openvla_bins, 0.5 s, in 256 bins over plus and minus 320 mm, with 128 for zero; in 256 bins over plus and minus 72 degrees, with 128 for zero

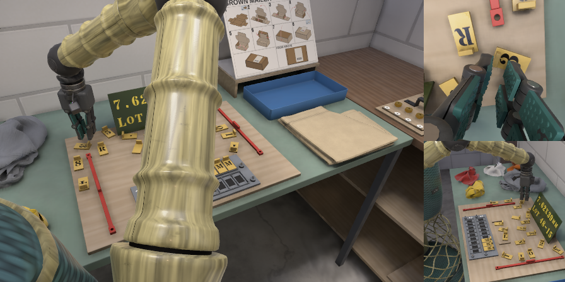R -387 -32 955, -2 79 62, -100 -2 -1, 16. Base. Camera 632, 2 -79 -61

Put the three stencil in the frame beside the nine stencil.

128 130 130 128 130 129 36 128 128 128
